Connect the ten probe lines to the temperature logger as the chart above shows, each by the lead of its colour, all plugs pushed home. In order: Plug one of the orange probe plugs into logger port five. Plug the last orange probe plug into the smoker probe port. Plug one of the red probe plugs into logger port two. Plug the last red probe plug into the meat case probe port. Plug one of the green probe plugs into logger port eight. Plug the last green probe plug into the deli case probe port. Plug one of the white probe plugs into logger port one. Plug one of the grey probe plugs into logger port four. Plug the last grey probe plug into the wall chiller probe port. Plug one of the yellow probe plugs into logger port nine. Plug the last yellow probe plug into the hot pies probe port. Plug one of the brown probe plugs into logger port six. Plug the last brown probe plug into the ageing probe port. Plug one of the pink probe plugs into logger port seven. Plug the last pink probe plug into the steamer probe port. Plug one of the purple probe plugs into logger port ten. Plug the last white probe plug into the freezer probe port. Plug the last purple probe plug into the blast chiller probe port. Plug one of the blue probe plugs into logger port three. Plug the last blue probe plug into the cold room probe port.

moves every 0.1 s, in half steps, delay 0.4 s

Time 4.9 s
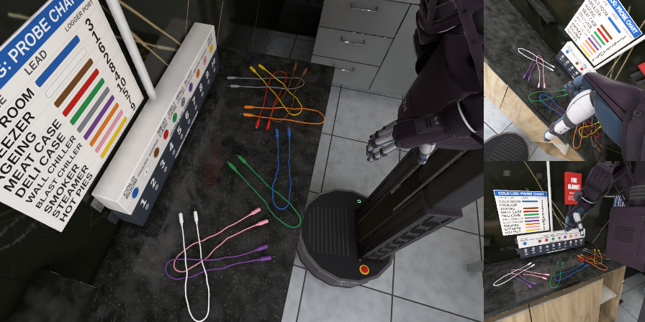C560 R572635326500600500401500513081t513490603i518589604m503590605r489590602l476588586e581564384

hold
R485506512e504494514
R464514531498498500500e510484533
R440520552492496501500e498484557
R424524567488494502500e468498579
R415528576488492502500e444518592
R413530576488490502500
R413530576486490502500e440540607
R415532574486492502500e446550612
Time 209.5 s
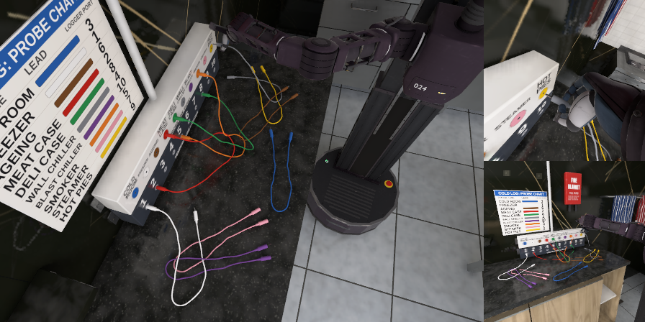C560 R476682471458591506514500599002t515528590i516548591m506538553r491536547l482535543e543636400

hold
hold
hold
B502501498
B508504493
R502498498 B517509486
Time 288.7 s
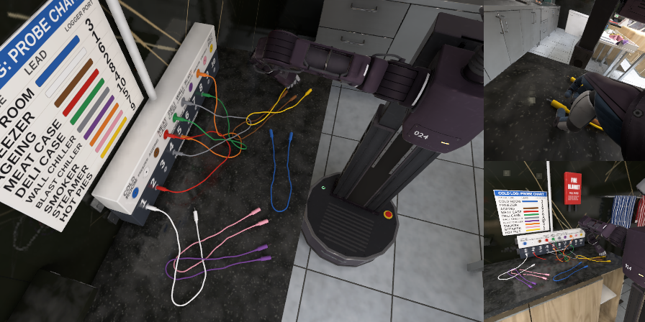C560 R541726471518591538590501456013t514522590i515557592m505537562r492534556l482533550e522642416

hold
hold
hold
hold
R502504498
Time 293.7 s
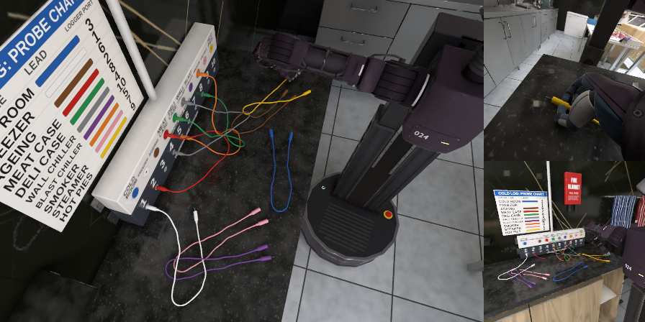C560 R545731486522588542588500453002t515527590i516547592m505537554r492535549l482535544e525651427

Rt499495501m500500504l501499502
Rt499499500m500500504r500500503l501499503
R500498498i499501500m500500504
Rt499501500r500499504l500500503
Rr500500502l500500502
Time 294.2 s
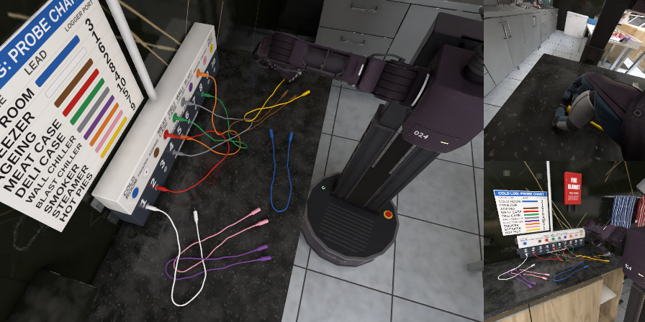C560 R545732486522588542588500453012t515521590i515555591m505536557r492535551l481534546e525652428

Rt500501500r500500501
R503496496r500499501
R501484496
R501466496
R499446484
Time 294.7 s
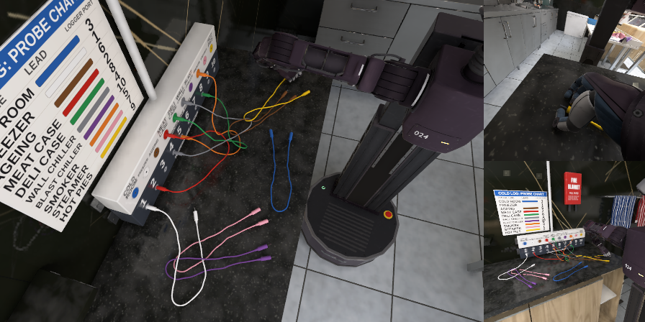C560 R545731486522588542588500453013t514521590i514557591m505536562r492535555l482533550e525652427

R497432471
R496434463
R497448461
R497468471
hold
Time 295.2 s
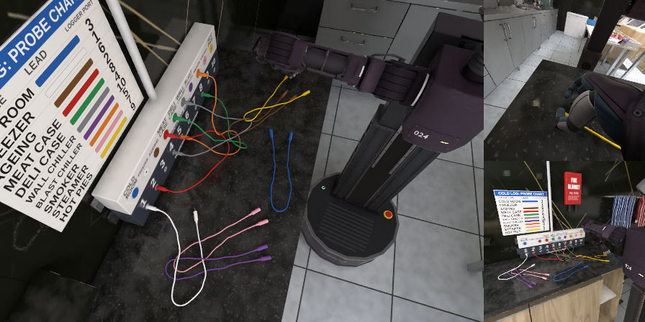C560 R545724485522588542588500453012t514522590i514557591m505536562r492534556l482533550e524648424

hold
hold
hold
hold
R491516505498498502500
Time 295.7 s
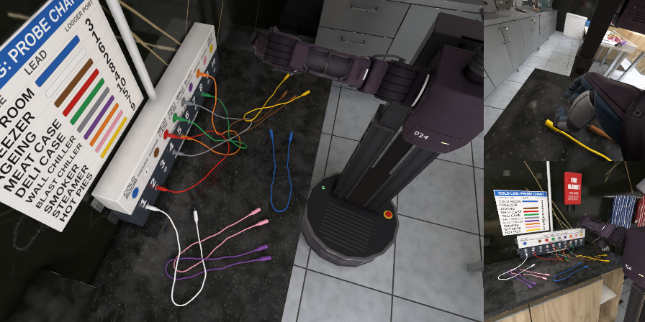C560 R544715478522588542588500453012t514522590i514557591m505536562r492534556l482533550e521641414

R480534511495496503500
R478550512493494505500
R482556509493494505500
R491552503
R498544500
R501532496
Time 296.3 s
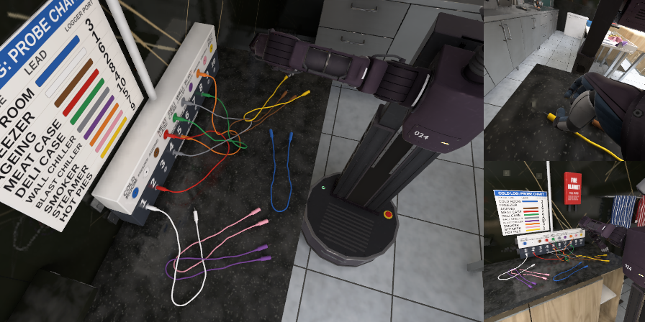C560 R541719480521589540589500454012t514522590i514557591m505536562r492534556l482533550e522643417

R503522496
R503512496
R502504498
R500502498498500500500
hold
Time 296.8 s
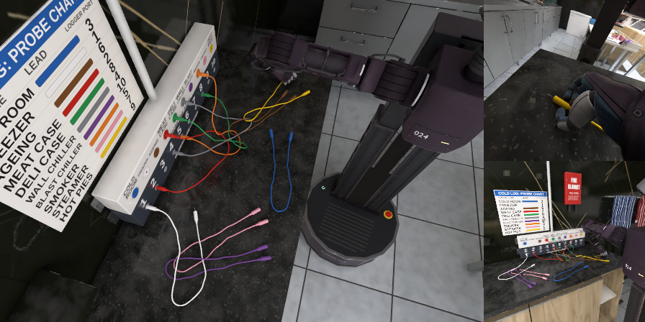C560 R539731481518591538590500456012t514522590i514557591m505536562r492534556l482533550e524649424

Rt500500501
Ri500500501
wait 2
Rt500504500i500495500
hold
Rt500504500
Ri501496500
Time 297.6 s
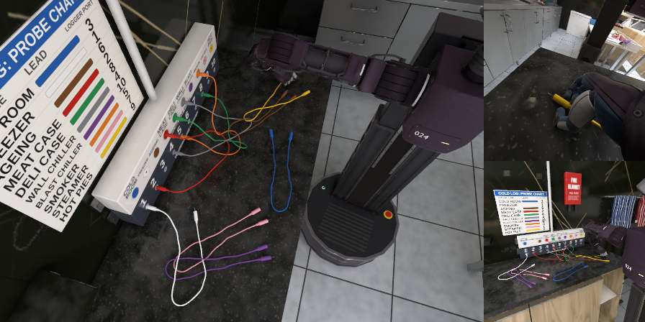C560 R539732481519591538590500456012t515522590i514557591m505536562r492534556l482533550e524650425

Rt499502500i500496500
Rt499498500i500499500
Rt500507497i501493496m500500499r500500499l500500499
Rt501516492i503485491m500500497r500500497l501500498
Rt502521488i504482487
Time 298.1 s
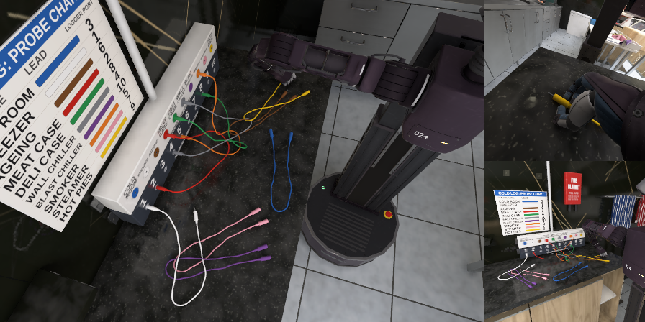C560 R539732481518591538590500456005t515526590i515551591m505536562r492534556l482533550e524650425

Rt502515493i503487492m500500497r500500497l501500498
Rt501511496i502490495m500500497l501500498
Rt501507498i501493497r500500498l500500498
Rt501508497i502491496m500500497r500500498l500500498
Rt501510496i502490495r500500498l500500498
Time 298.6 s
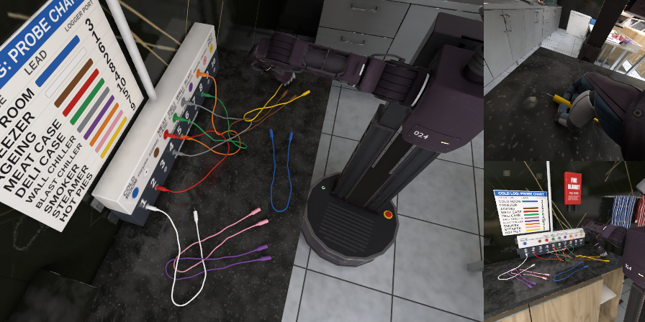C560 R539732481519591538590500456000t515529588i516547589m505536559r492534553l483533548e524650425

Rt501512494i502488493m500500497r500500498
Ri500487492r500500498l500501498
R502496498t502513494i501486492m500501498
R502478498r499501499
R501454496502498500500t502511495i501488494m500501499l500501499
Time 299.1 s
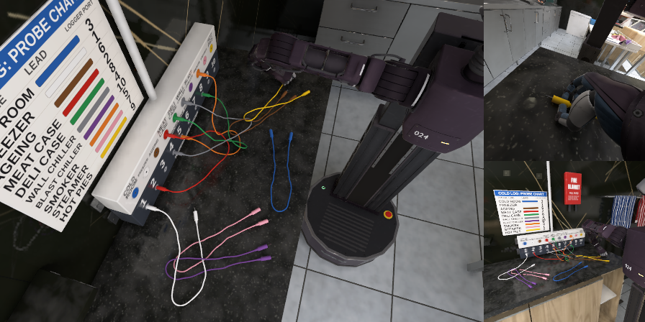C560 R539732481519591538590500456000t515529589i518548591m505536555r492533550l483533545e524650425

R497432491502490502500t501507497i501493496r500501499
R491424482502482502500t501506498i501494497r500501499
R484436475501472504500i501493496r500501499l500501500
R479456470501464504500r500501499
R476474465501462506500i501494496r500501499
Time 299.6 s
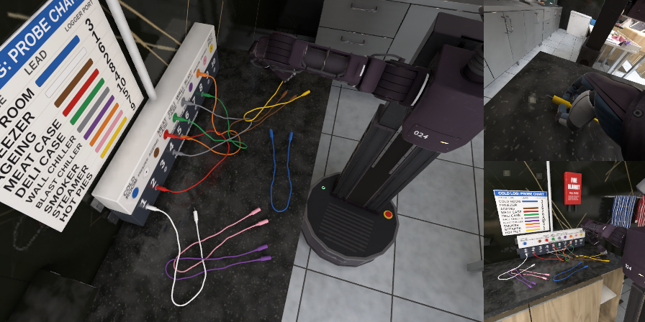C560 R539726481518591538590500457001t515529590i516547591m505537553r491534548l482534543e523648422

R474482463501460506500i501494497
R473488459501460506500
R471492458499462506500t501508496i501493496
R468494460499462506500t502510495i502491495
R468496462499462506500t502511494i502490494
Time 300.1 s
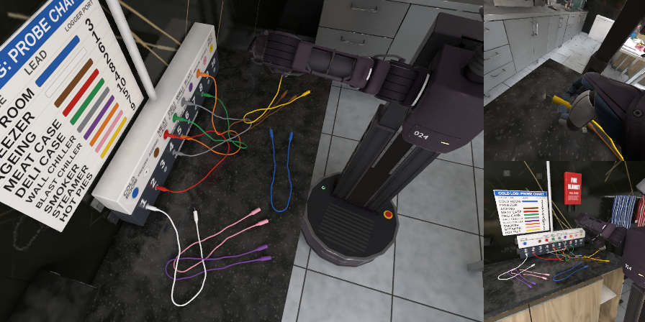C560 R533714474502591542598505484002t515528590i515547591m505537552r492536547l482535543e521635407

R468496460499460506500t502512494i502489493
R468496460497460506500t502510495i500490494
R468496462497460506500t502509496i499491495
R468498464497462506500t502508497i500493496
R465500467497462506500t501506497i501495497
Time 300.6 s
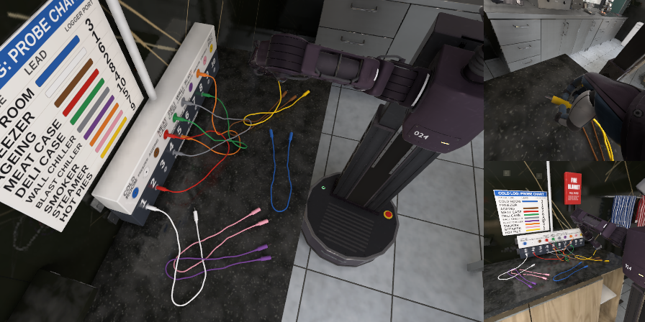C560 R525713465483591539598510518001t515528590i518547591m505537552r492536547l482535543e522627394

R460500471495462505500t501507497i501494497
R457500476495460505500t501506497i501494497
R456502484495460505500
R455504492495460505500
R452506498495460505500
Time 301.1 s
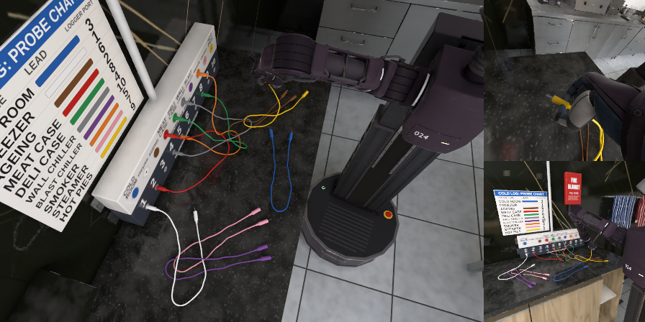C560 R515712455467590528585516550002t515528590i515547591m505537552r492536547l482535543e525622386

R451506502495462505500
R452506506495462505500
R452506508495462503500
R453506512493462503500t501507497
R445508515493464503500
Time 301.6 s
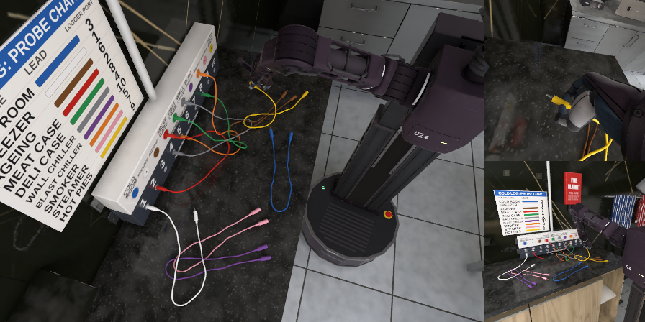C560 R503714452457590510563521575002t515528590i515547591m505537552r492536547l482535543e526619389

R438510519495468503500t501508497i501493496
R429510522498480502500t501507497i501494497
R429510522t501508497i501493496
R440508518t502509496i502492495
R455506512t502511495i502490494
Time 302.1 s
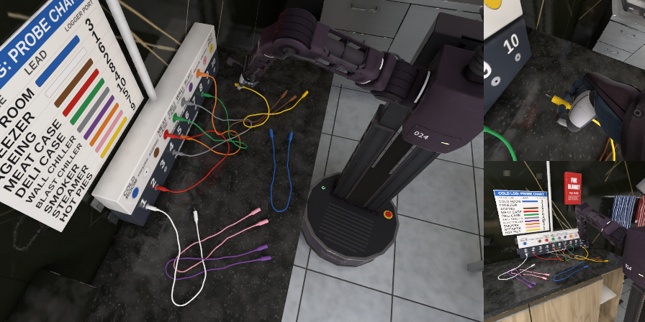C560 R489716454455589491535527590002t515528590i515547591m505537552r492536547l482535543e526618401

R477502506t502512494i502489494
R493500503t502511495i501490494
Rt502509496i500491495
Rt501506498i500494497
Rt501506497
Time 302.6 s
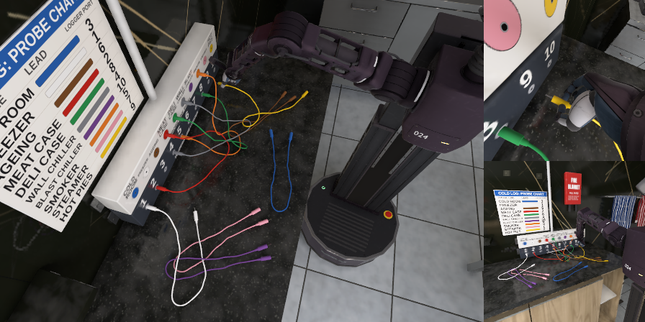C560 R474718459456589487529528591001t515529590i517547591m505537552r492536547l482535543e524626410

hold
hold
hold
R496498499500496500500
R488498500500494500500
